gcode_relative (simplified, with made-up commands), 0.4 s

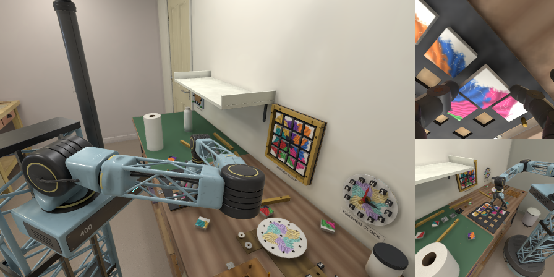R 212 494 1023, -15 0 -99, 2 -100 -1, 71, tips 0 -48 176, 30 97 175, 0 46 178, -30 97 175. Base. Camera 643 -313 1734, -36 83 -42, 91 41 1

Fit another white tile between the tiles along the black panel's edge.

G91 G1 X-5.3 Y-2.0 Z-4.2 A0.1 B0.3 C1.0 S56.1
